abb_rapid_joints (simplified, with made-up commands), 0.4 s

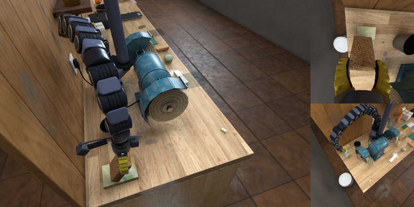R joints -12 21 -26 9 17 27 105, 345 356 148, 1 -16 -99, -76 -64 10, 58. Camera 526 600 630, -61 -38 -70, -47 88 -7
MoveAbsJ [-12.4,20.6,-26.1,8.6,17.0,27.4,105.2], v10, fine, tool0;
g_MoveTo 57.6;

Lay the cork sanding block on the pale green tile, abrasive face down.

MoveAbsJ [-18.0,21.9,-27.6,8.5,0.8,29.2,121.7], v60, fine, tool0;
g_MoveTo 47.9;
